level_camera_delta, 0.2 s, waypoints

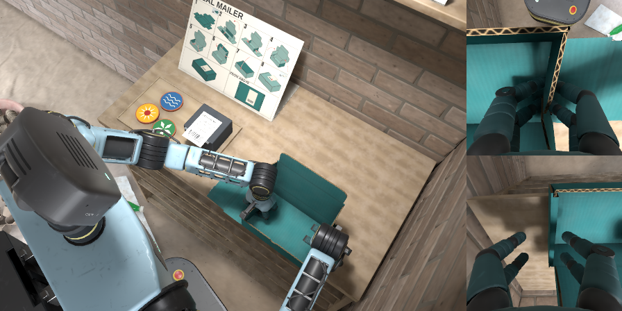R 248 1104 302, 18 96 21, -78 1 62, 52, tips 19 -34 131, 19 34 131, -19 34 131, -19 -33 131. L 70 1174 440, 1 100 1, -76 0 65, 0, tips 18 9 128, 19 -4 128, -19 -6 128, -19 7 128. Base. Camera 1989, -1 88 47, 100 1 0

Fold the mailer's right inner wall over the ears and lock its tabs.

R509492489480500515508t500496500i500504500m500505500r500495500 L499510500499500500500t500481490i500527481m500529480r500469480 B500500500
